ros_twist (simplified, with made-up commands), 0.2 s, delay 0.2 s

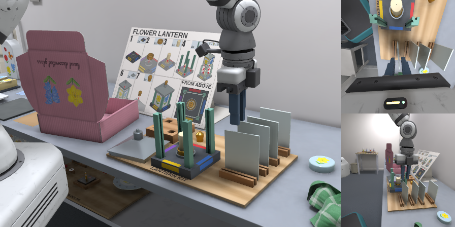R 371 -431 160, 0 1 -100, 92 -40 0, 17. Base. Camera -460 -426 488, 92 16 -35, 15 -99 -6

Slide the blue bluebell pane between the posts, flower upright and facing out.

twist: {linear: {x: -0.001, y: -0.002, z: -0.011}, angular: {x: 0.00, y: 0.00, z: 0.00}}
gripper: {position: 0.017}
cmd_vel: {linear: {x: 0.000, y: 0.000}, angular: {z: 0.00}}
